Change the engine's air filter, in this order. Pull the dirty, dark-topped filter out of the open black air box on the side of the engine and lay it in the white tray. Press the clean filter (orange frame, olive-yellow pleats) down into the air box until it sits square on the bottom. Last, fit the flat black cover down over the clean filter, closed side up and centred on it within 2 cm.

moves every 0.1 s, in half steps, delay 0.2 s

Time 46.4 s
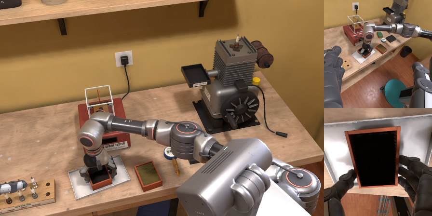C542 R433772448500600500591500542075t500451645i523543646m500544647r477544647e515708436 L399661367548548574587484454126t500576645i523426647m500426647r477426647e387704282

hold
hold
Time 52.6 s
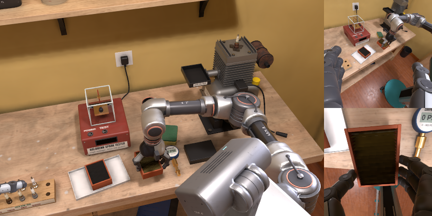C542 R486751450489599509593506537075t500451645i523544646m500544647r477544647e571701468 L399661366548548574587484454126t500576645i523426647m500426647r477426647e387704282

R535430550517502520500
R537432558512502513500
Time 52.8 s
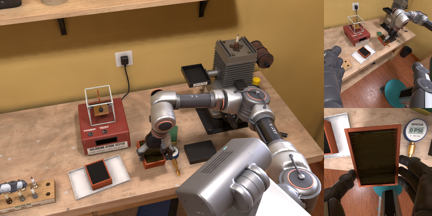C542 R489742455480597517592512537075t500451645i523544646m500544647r477544647e579697470 L400661366548548574587484454126t500576645i523426647m500426647r477426647e387704282

R539436563510502505500
R537438566506504500500
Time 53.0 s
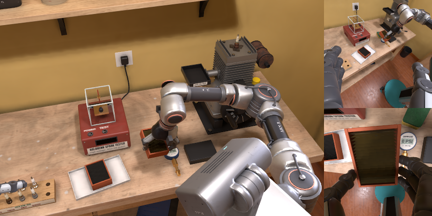C542 R493735461475594522592516537075t500451645i523544646m500544647r477544647e587694470 L399661366548548574587484454126t500576645i523426647m500426647r477426647e387704282

R535442564503504497500
R533448559503504497500
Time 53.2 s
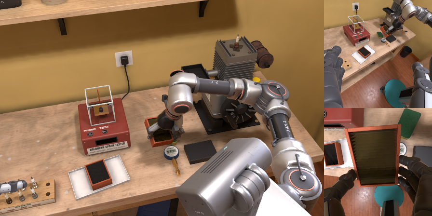C542 R498728469475593525592515536075t500451645i523544646m500544647r477544647e592691470 L400661366548548574587484454126t500576645i523426647m500426647r477426647e387704282

R526460544503504497500
R518474530
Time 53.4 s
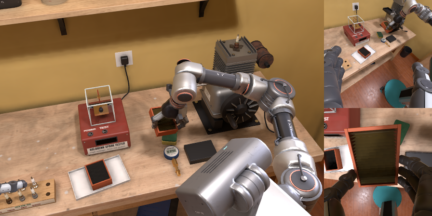C542 R501722475476594526593514535075t500451645i523544646m500544647r477544647e595688469 L399661367548548574587484454126t500576645i523426647m500426647r477426647e387704282

R507486515
hold
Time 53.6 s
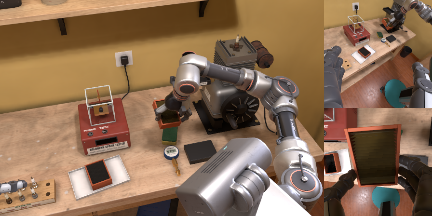C542 R504719479477594527593513534075t500451645i523544646m500544647r477544647e596687469 L400661366547548574587484454126t500576645i523426647m500426647r477426647e387704282

hold
R500502500502500499500
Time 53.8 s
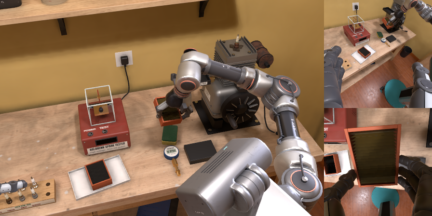C542 R504718480477594527593513534075t500451645i523544646m500544647r477544647e596687469 L399661366547548574587484454126t500576645i523426647m500426647r477426647e387704282

hold
R503498501
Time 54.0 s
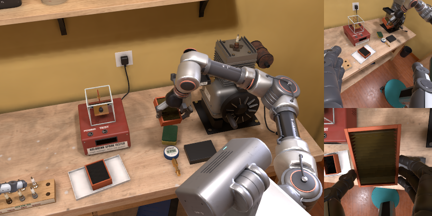C542 R504718480478594528593512534075t500451645i523544646m500544647r477544647e596687469 L399661367548548574587484454126t500576645i523426647m500426647r477426647e387704282

R507488510
R514478523502502499500
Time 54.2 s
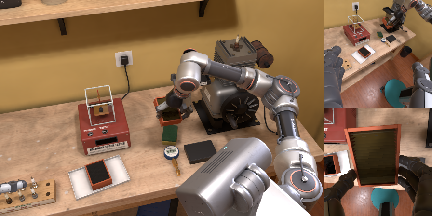C542 R504718480478593528593512534075t500451645i523544646m500544647r477544647e597687469 L399661367548548574587484454126t500576645i523426647m500426647r477426647e387704282

R523464541
R533450557503504497500
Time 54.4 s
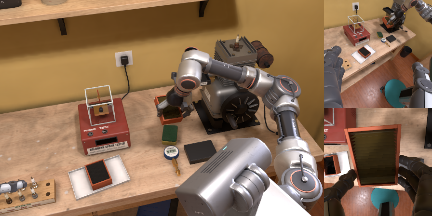C542 R505716482478593528593512534075t500451645i523544646m500544647r477544647e598686469 L399661367548548574587484454126t500576645i523426647m500426647r477426647e387704282

R537444564503504497500
R540442567503504497500
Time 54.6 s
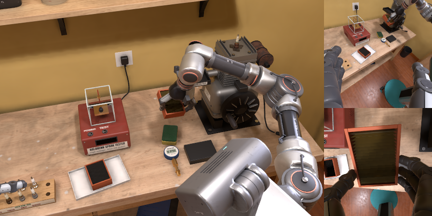C542 R509710489479593529594511533075t500451645i523544646m500544647r477544647e599684468 L399661367548548574587484454126t500576645i523426647m500426647r477426647e387704282

R541442569503504497500
R541444571501504496500
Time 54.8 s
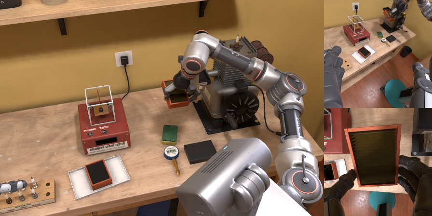C542 R515702498481593531595509531075t500451645i523544646m500544647r477544647e601681468 L399661367548548574587484454126t500576645i523426647m500426647r477426647e387704282

R543456577493506492500
R545470582483506486500
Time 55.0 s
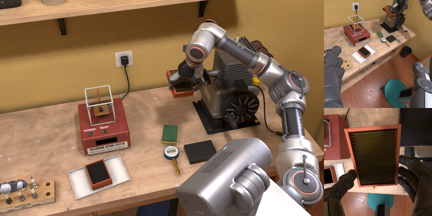C542 R518697504482594530595508530075t500451645i523544646m500544647r477544647e601678467 L400661366547548574587484454126t500576645i523426647m500426647r477426647e387704282

R540486580476504484500
R534500573472502484500
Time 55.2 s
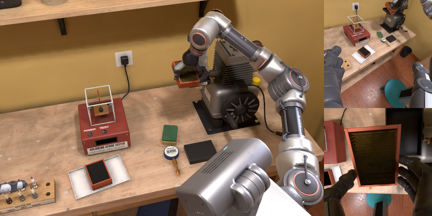C542 R524694513487596524596506528075t500451645i523544646m500544647r477544647e598675467 L400661366547548574587485454126t500576645i523426647m500426647r477426647e387704282

R531510564472502484500
R528522554477504486500
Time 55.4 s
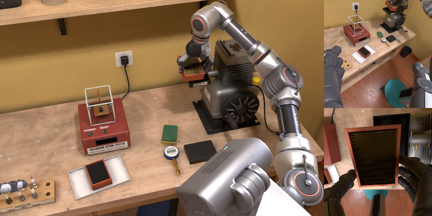C542 R528694521493599513596503527075t500451645i523544646m500544647r477544647e590672467 L400661367547548574587485454126t500576645i523426647m500426647r477426647e387704282

R517530534487502492500
R507532515496500495500
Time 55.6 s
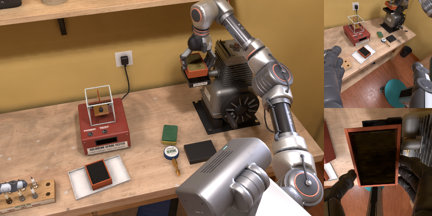C542 R531696527498600502597501525075t500451645i523544646m500544647r477544647e582670467 L399661367547548574587484454126t500576645i523426647m500426647r477426647e387704283

R504522505
hold
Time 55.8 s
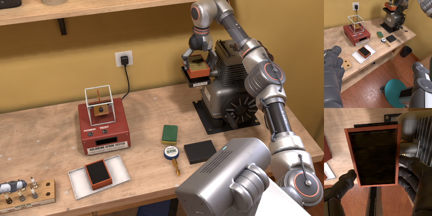C542 R532700529500600500597500526075t500451645i523544646m500544647r477544647e579671467 L399661367548548574587484454126t500576645i523426647m500426647r477426647e387704282

hold
R497500499
